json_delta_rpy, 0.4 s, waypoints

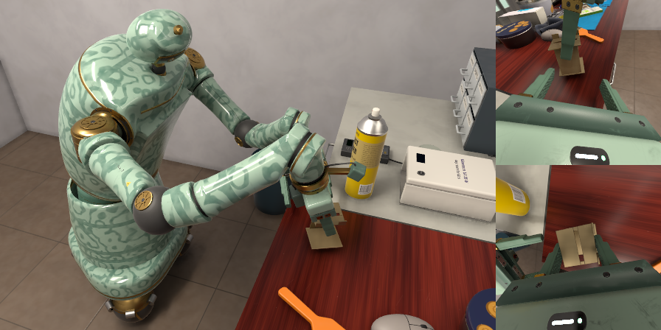R 763 -267 826, 27 28 -92, 42 -90 -15, 57. L 713 -195 806, 37 -85 -36, -91 -25 -35, 85. Camera 797 -871 1390, -26 76 -59, 95 32 0

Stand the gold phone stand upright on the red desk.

{"right": {"position": {"x": -0.9, "y": 0.6, "z": -13.7}, "rotation": {"roll": 0.2, "pitch": 0.3, "yaw": 0.5}, "grip": 0.69}, "left": {"position": {"x": 0.1, "y": 0.0, "z": -0.3}}}
